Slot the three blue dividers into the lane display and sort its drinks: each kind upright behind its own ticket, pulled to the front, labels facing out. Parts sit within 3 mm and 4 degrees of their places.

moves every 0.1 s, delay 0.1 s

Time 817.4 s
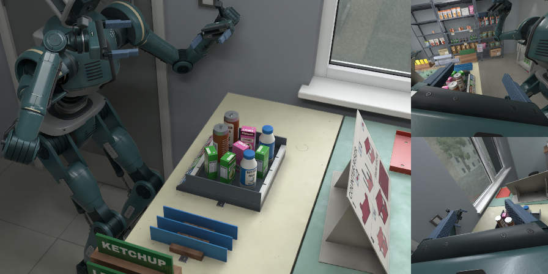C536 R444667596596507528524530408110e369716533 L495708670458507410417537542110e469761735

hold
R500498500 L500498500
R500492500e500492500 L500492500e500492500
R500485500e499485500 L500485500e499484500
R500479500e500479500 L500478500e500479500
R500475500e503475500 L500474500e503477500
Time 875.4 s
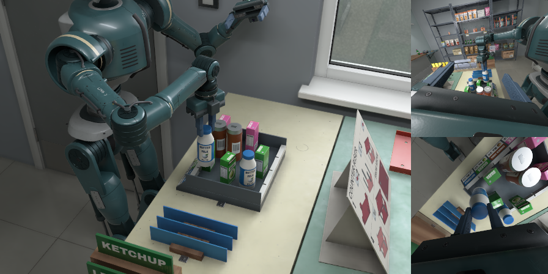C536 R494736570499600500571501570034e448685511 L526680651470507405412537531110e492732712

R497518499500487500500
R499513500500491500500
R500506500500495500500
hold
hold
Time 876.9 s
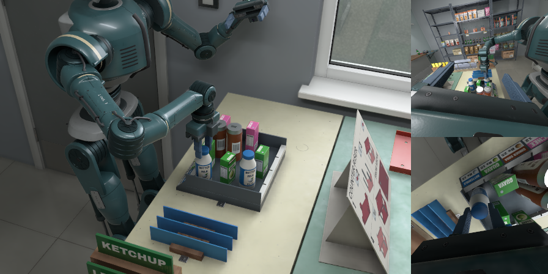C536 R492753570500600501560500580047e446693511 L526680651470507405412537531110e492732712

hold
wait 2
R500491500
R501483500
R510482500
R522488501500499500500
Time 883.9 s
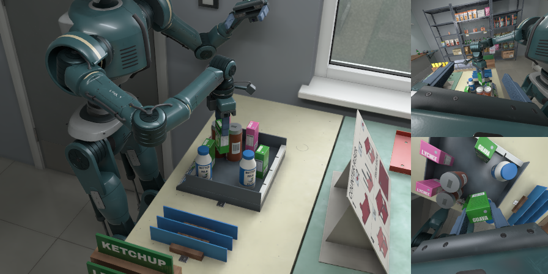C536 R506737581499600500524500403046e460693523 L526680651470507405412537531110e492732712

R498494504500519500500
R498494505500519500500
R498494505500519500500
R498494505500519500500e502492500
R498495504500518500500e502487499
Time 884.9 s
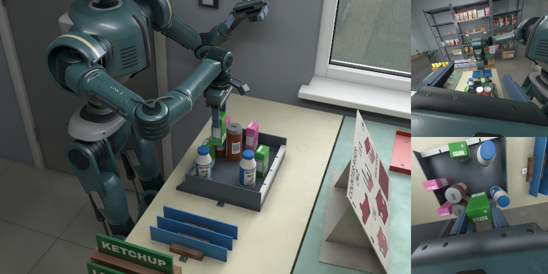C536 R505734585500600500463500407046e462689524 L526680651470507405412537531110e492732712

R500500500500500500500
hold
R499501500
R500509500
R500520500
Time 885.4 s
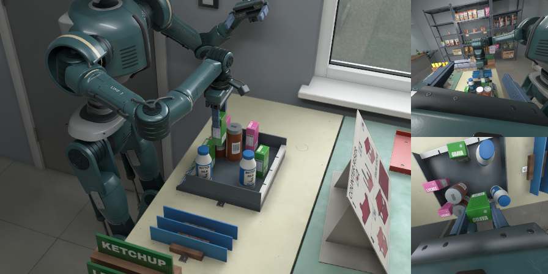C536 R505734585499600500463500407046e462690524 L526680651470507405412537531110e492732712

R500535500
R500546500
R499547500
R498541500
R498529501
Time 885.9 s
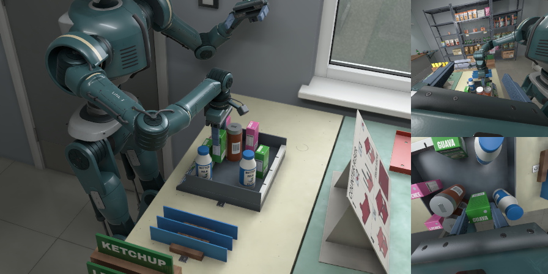C536 R504755585499600500463500407046e459701525 L526680651470507405412537531110e492732712

R497518502
R498509501
R499505501500500500511
hold
hold
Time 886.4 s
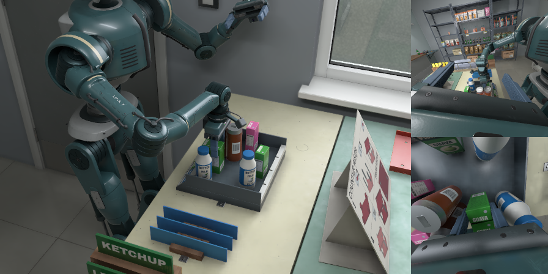C536 R503763586499600500463500407052e458703526 L526680651470507405412537531110e492732712

hold
hold
hold
R500491500
R500483500500499499500
R500480500500496498500
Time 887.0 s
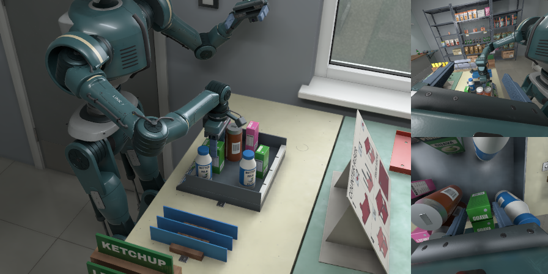C536 R503759586500600500463500407057e459702525 L526680651470507405412537531110e492732712

R500482500499492498500
R500486499499487497500
R500489499499484495500
R499490498499483495500
R497491497499483495489
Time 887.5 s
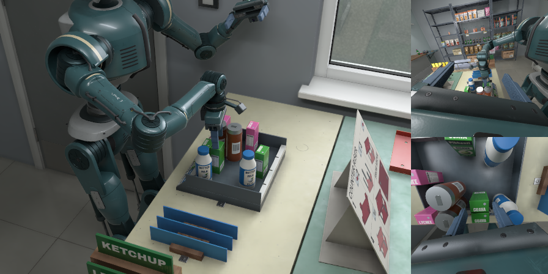C536 R503752585507600499486500401057e458697523 L526680651470507405412537531110e492732712

R496493496499483495500
R496493495500483495500
R496493494501483495500
R496494494501483495500
R495495494501483495500
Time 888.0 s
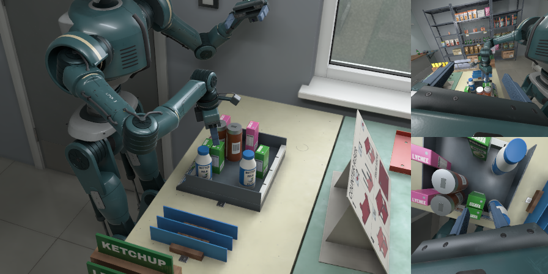C536 R501748582516599504519500402046e453695516 L526680651470507405412537531110e492732712

R495494494501483495500
R495494494502483495500
R495495494502483495500
R495496493502483496500
R495495493503483496500
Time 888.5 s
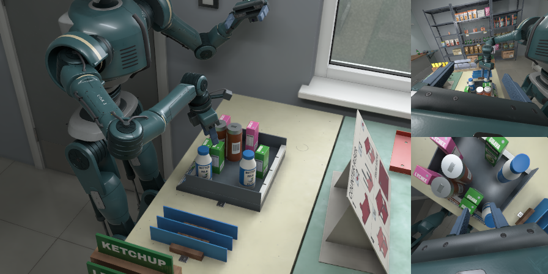C536 R498745579523596513549500413046e444693509 L526680651470507405412537531110e492732712

R495495493503483496500
R495496493503483496500
R495497493503483496500e482494490
R494497493504483496500e481495491
R494497493504482497500
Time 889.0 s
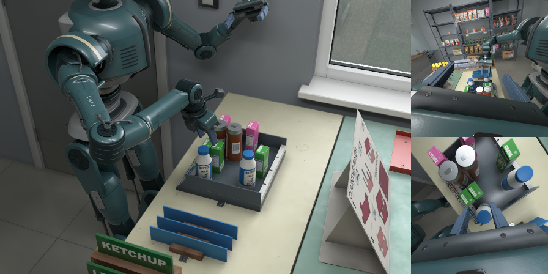C536 R496743575524593527574500433046e433691504 L526680651470507405412537531110e492732712

R494498493504482497500
R495499493504483497500
R496500493504485497500
R497502495503488498500
R498504498503492499500
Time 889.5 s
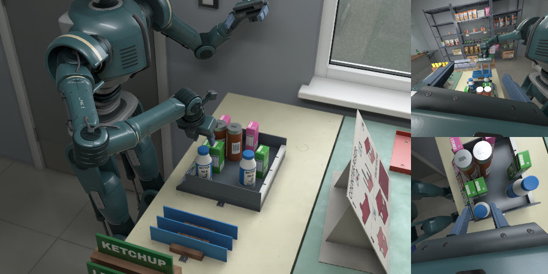C536 R493743572519590540591500458046e426692501 L526680651470507405412537531110e492732712

R499503500502496500500
hold
hold
R500507500499499500500
R500514500
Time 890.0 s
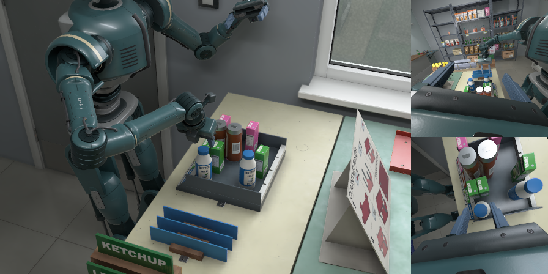C536 R493744571517589542592501461046e425693501 L526680651470507405412537531110e492732712

R500517500
R500517500
R500512500
R500506500
hold
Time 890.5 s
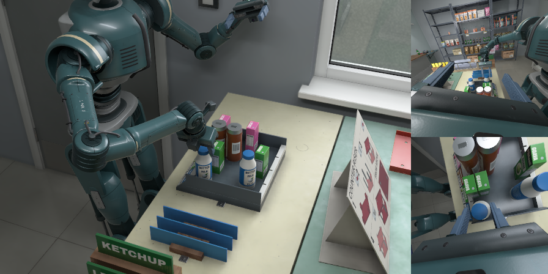C536 R493751572517589542592501462046e425696502 L526680651470507405412537531110e492732712

hold
R500500500500500500485
hold
hold
hold
hold
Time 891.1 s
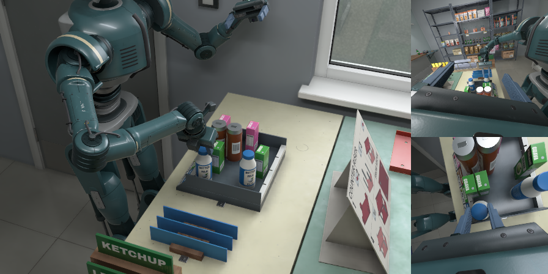C536 R493752572517589542592501462035e425696502 L526680651470507405412537531110e492732712

hold
R500493500500502500500
R500487500500505500500
R500486500500510500500
R500489500500515500500
R500492500500518500500
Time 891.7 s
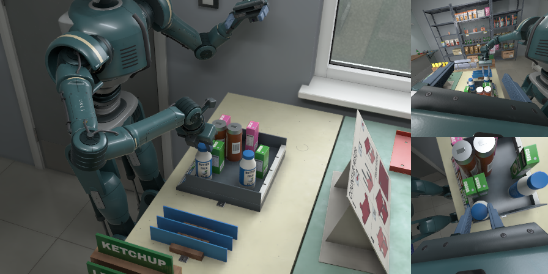C536 R493747572521589539588501452035e424694501 L526680651470507405412537531110e492732712

R500493500500519500500
R500494500501519500500
R500495500500519500500e500496499
R500495500500519500500
R500494500500519500500
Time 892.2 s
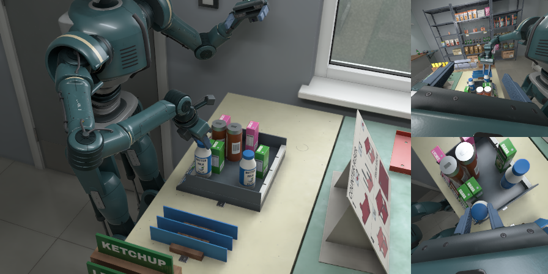C536 R493744571534590529565500424035e423693500 L526680651470507405412537531110e492732712

R500494500500519500500
R500495500500519500500
R500495500500519500500
R500495501500519500500
R500495500500519500500
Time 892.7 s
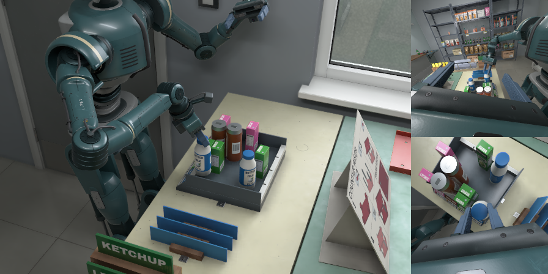C536 R493741571542590515535500406035e427694502 L526680651470507405412537531110e492732712

R500495500501519500500
R500496499501518500500
R500499499500517500500
R500502499499518500500
R500503498500519500500e515503508
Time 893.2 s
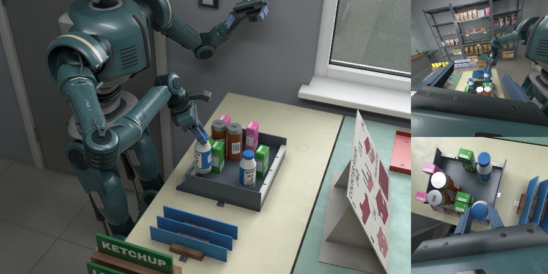C536 R493740571545589500501500400035e434697505 L526680651470507405412537531110e492732712

R501504498500519500500
R501504498500519500500
R500504499500519500500
R500504499500519500500
R501504498500519500500
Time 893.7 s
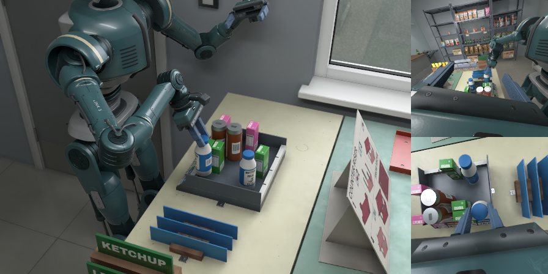C536 R493742570542589484465499406035e442700511 L526680651470507405412537531110e492732712

R501504498500519500500e515500510
R500504499500519500500e517490508
R500504499500519500500e518485508
R500504499500519500500e517487509
R500504500500518500500e515491509
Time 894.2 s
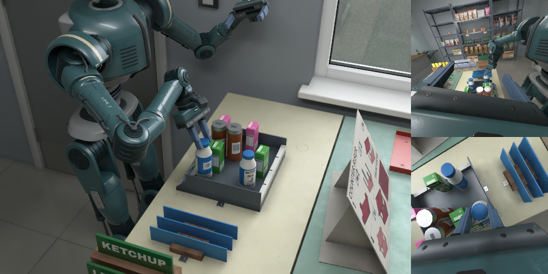C536 R493745569533589470434499425035e451697516 L526680651470507405412537531110e492732712

R500503500500514500500e511493507
R500502499500509500500
R500501500500504500500e504495502
R500500500e502497501
hold
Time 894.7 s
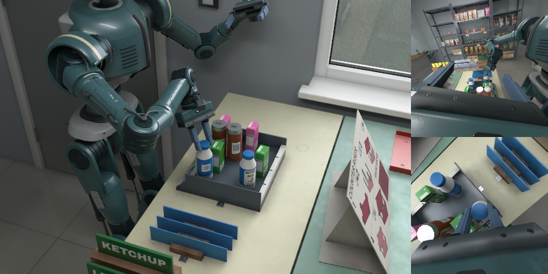C536 R494746569527589464421499438035e454694518 L526680651470507405412537531110e492732712

hold
R498505501e500500500
R496510502e501499501
R497511502e502497501
R498509501e502497501
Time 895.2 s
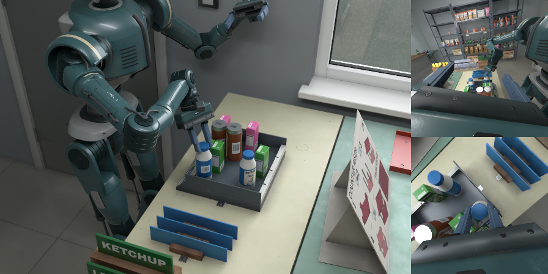C536 R493749569527589464422499438035e455694518 L526680651470507405412537531110e492732712

R498507501e501500501
R499504500500500500512
R500502500
hold
hold
